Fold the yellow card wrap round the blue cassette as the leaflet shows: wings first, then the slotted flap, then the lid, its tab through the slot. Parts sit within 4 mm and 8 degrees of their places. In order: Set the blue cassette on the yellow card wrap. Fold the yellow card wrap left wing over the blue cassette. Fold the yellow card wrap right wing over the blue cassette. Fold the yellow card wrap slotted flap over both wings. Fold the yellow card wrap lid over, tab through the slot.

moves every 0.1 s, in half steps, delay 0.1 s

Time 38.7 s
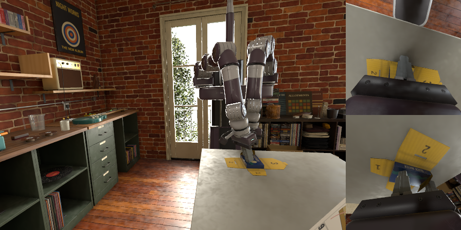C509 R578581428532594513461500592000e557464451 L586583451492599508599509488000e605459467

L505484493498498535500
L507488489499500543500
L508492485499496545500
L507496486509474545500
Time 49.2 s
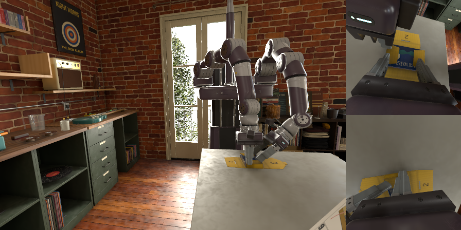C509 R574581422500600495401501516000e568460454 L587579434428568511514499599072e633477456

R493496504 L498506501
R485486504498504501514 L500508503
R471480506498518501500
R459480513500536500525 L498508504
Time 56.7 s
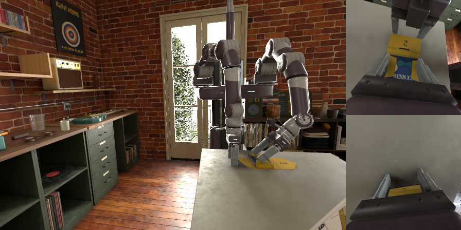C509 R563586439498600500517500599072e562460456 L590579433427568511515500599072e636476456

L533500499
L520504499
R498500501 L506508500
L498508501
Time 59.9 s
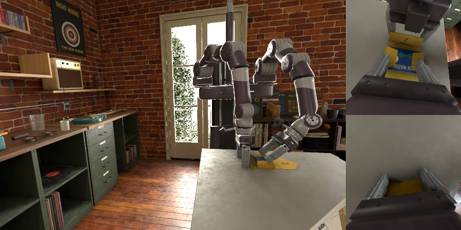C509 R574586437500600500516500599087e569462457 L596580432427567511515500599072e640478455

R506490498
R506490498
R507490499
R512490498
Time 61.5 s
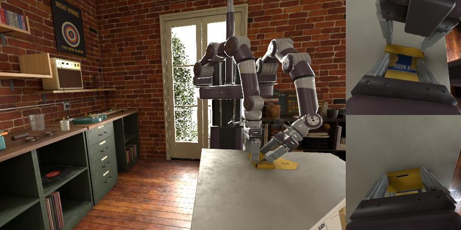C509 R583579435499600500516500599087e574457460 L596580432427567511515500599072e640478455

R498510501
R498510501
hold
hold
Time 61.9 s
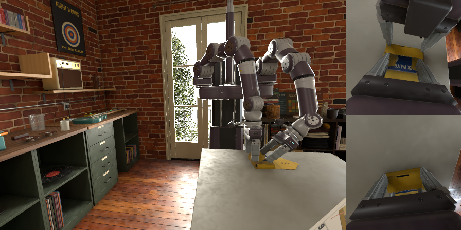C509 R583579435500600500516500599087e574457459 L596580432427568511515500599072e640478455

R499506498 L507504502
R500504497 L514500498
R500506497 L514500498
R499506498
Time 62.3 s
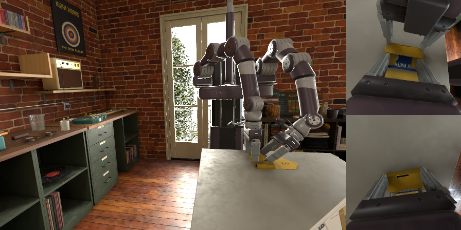C509 R583580435500600500516500599087e574458459 L598579432427568511515500599072e641478455

R497506503
R495506504 L498498504
R495508504 L500490503
R497510503 L507482502499500496491
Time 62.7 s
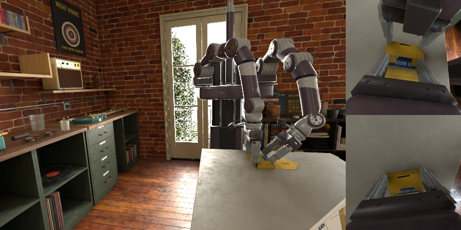C509 R583581434500600500517500599087e574458459 L598579432427568511515500599072e641476455

R497512503 L526478497496500480500
R497516503 L543476492495500465480
R497518503 L553478492495500463500
R495520504 L556484492495502465480
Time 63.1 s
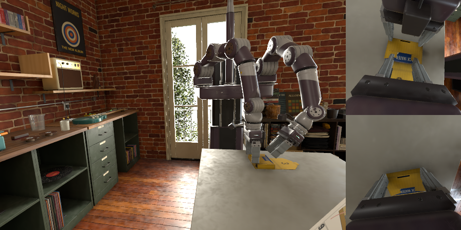C509 R583581434500600500517500599087e574459459 L606574431440579509515500599043e641464456

L558494491495502463500
L562506490496500454484
L563514489493500448500
L563518489492500447495
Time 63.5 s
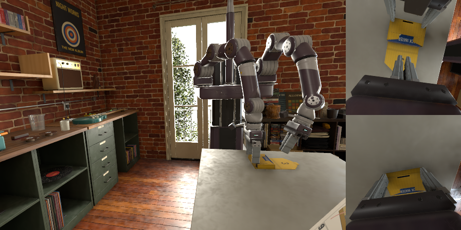C509 R583581434500600500517500599087e574459459 L619574429466594506515500599005e639457456

L559518490493500451500e474492491
L553516489494500455500
L540512492493500464500
L528508492494500474500
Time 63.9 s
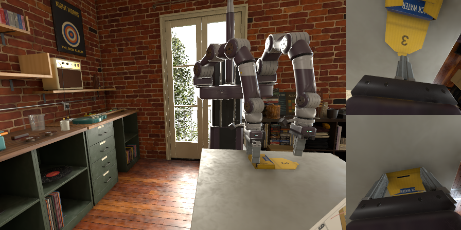C509 R583581434501600500517500599087e574459459 L632578427498600501515499599000e635456454

L515504496496500485500
hold
hold
L497498500
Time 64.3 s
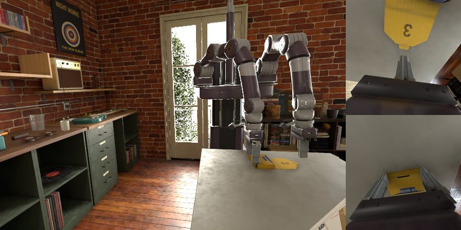C509 R583581434501600500517500599087e574459459 L635579426507600499515500599000e634457454

hold
hold
L496500498
hold
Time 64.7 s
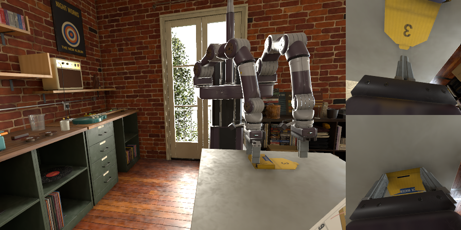C509 R583581434501600500517500599087e574459459 L634579426507600499515500599000e633457454

hold
L496498501
hold
hold
R493514504 L502520496
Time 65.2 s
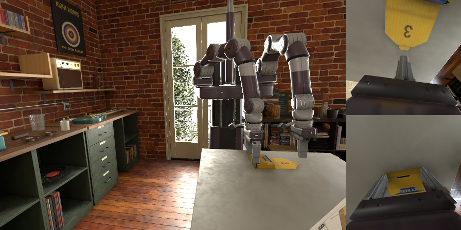C509 R583581434501600500517500599087e574459459 L634579426507600499515500599000e633457454

R491508505 L502538493500502500500
R490506503 L500534494
R491506505 L497520500
R491508505 L497512503
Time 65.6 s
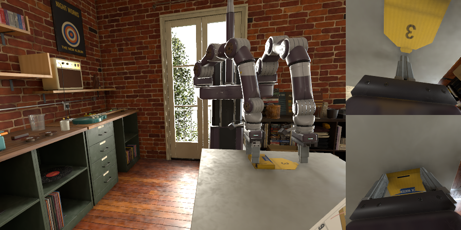C509 R583581434500600500517499599087e574458459 L634585425507600499516500599000e633464453

R491512505 L497508503
R491516505 L498504501
R493520504
hold
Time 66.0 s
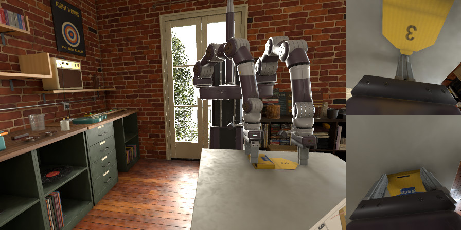C509 R581581435500600500517500599087e573459459 L634586425507600498516501599000e633465453

hold
hold
hold
L494504502
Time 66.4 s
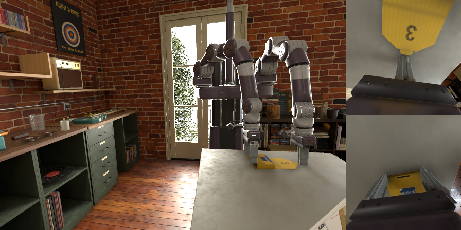C509 R581581435500600500517500599087e573459459 L634586425507600498516501599000e633465453

L488504505
L487504506
L485502504
L490500503
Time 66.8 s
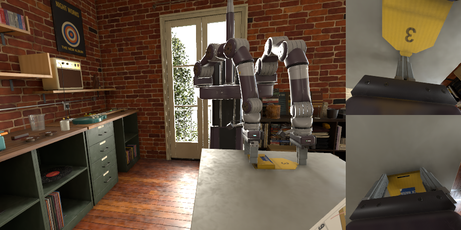C509 R581581435500600500517500599087e573459459 L633586425507600498516501599000e632465453

L490496503
L490494503
L490492503
L490496503
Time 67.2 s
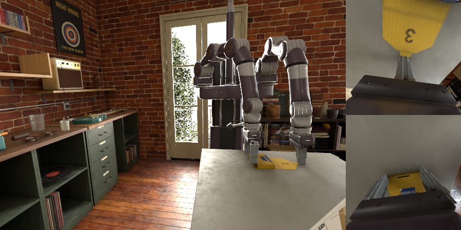C509 R581581435500600500516500599087e573459459 L632586425508600498516501599000e632463453

L491498502
L494498500
hold
hold
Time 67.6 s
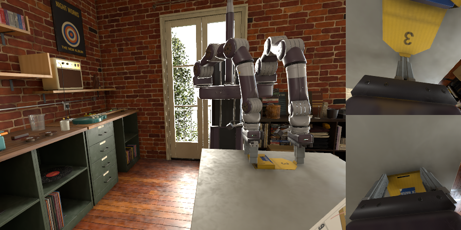C509 R581581435500600500516500599087e573459459 L631585426507600499516500599000e631463453

hold
hold
hold
L500500500
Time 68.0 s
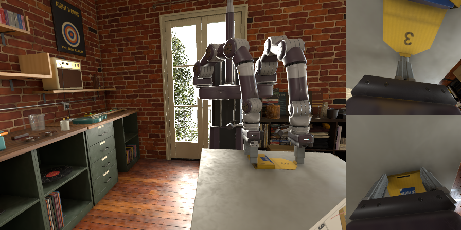C509 R581581435500600500516500599087e573459459 L631585426507600499516500599000e631463453

hold
hold
L500500500
hold
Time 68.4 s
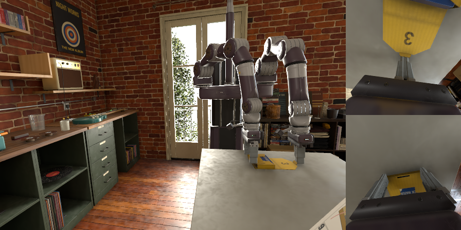C509 R581581435500600500516500599087e573459459 L631585426507600499516500599000e631463453

L497498500
L493496501
L488498502
L486500502
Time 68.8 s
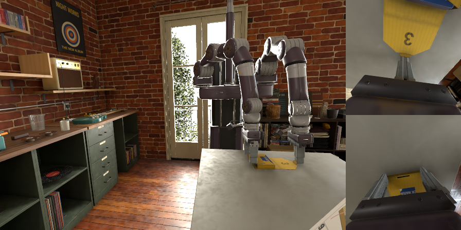C509 R581581435500600500516500599087e573459459 L630585426507600498516500599000e630463453

L484502503
L484504503
L488506502
L494508502
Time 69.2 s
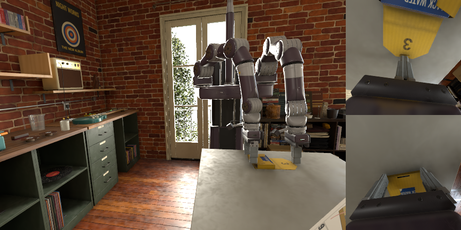C509 R581581435500600500516500599087e573459459 L627585426507600499516500599000e628464454

R498518504 L501502502
L510492499
L517488499
L520492496500500500536
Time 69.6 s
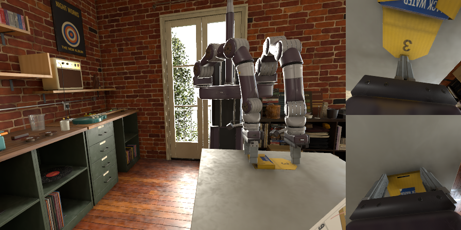C509 R581581435500600500516500599087e573459459 L628585426507600499516500599000e630463454

L516500497
L512506498
L504508499
L500508500
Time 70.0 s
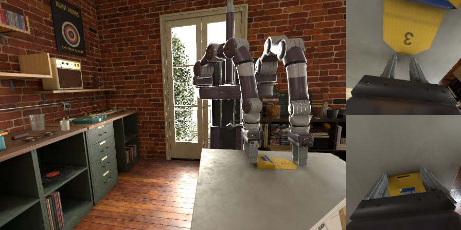C509 R581581435500600500516500599087e573459459 L631585426507600499516500599036e631463453

L497508500
L497508500
L498504501
hold
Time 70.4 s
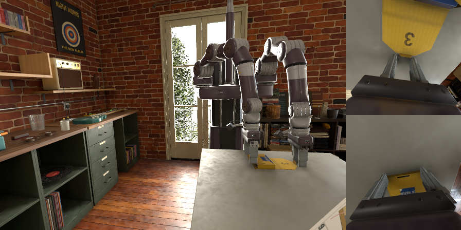C509 R581581435500600500516500599087e573459459 L631586426507600499516500599036e631465453

hold
L495504504
L491506505
L488506505
L488504505
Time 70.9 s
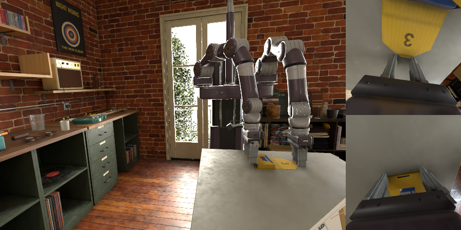C509 R581581435500600500516500599087e573459459 L630586426507600499517500599036e630465453

L490498503
L494492502
L498490501
L506496500
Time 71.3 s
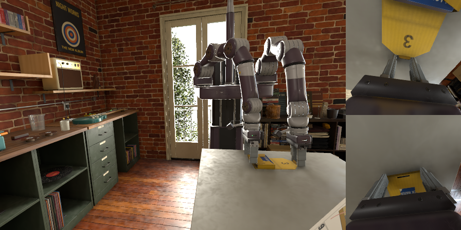C509 R581581435500600500516500599087e573459459 L630585426507600499516500599036e630464454

L506506500
L500510500
L493506501
L488502502
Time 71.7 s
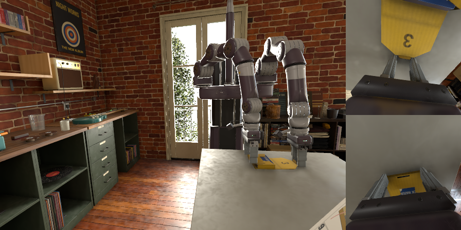C509 R581581435500600500516500599087e573459459 L630586426507600499516500599036e630465453

L490498503
L491492502
L491486502500500503500
L491484502501500504500
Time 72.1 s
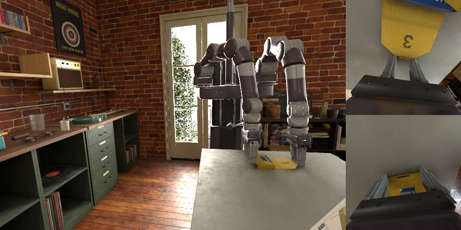C509 R581581435500600500516500599087e573459459 L630585426507600499516500599036e630463454

L490482503501500507500
L488478502501500507500
L487474503501500507500
L483472504502500512500
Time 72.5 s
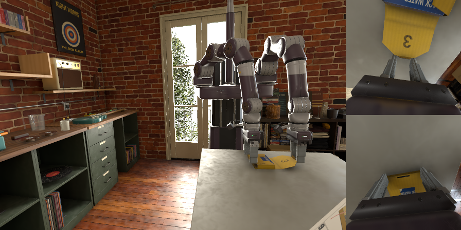C509 R581581435500600500516500599087e573459459 L628580426503600499516500599036e631458454

L478476505505500525500
L475478508508500540500
L470478507509500555500
L463476502510502562500
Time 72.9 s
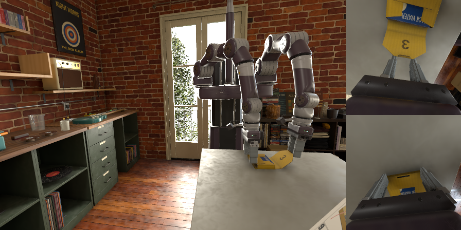C509 R581581435500600500516500599087e573459459 L623576428476597504516499599036e639456455

L457478502509502563500
L454482504508500559500
L453490506507498552500
L452494509506500545500
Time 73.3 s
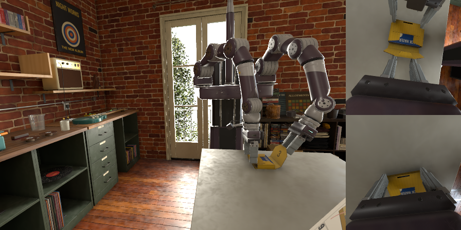C509 R581581435500600500517500599087e573459459 L614572429439579510516500599036e647465455

L452496509505500527500
L450498508
L448504510501500504500
L449508511500500506500
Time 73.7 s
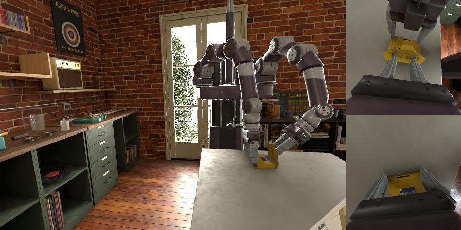C509 R581581435500600500517500599087e573459459 L603572430430571511516500599036e644469454

L455506509501500507500
L463502505502500509500
L471504506501500507500
L478506505500500506500
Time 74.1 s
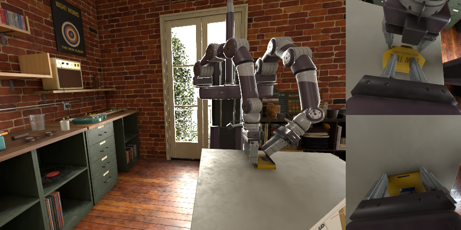C509 R581581435500600500517500599087e573459459 L595574432427567512516500599036e639472454

L488508502
L496512501
R498514504 L500512500
R498510504 L500508500
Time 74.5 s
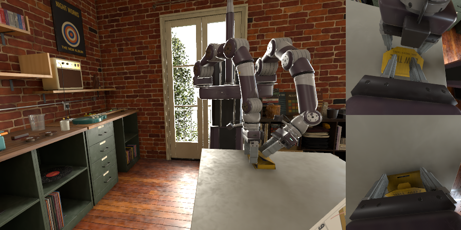C509 R581581435500600500517500599087e573459459 L594576432426566512516500599036e639475454

L500504500
hold
hold
L501502502
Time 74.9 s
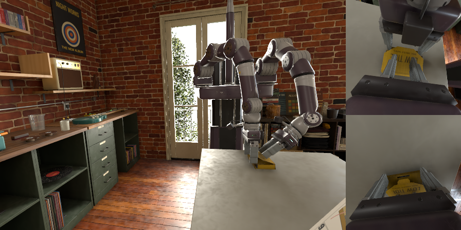C509 R581581435500600500517500599087e573459459 L594576432426566512516500599036e639475454

L501504502
hold
L498502501
L498502501500500500500
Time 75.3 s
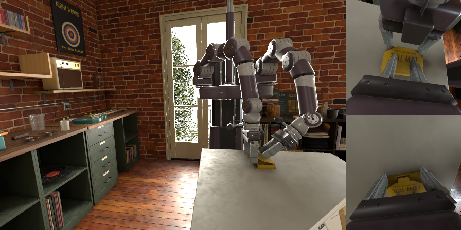C509 R581581435500600500517500599087e573459459 L594577432426566512516500599036e639476454

hold
hold
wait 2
L500502500
hold
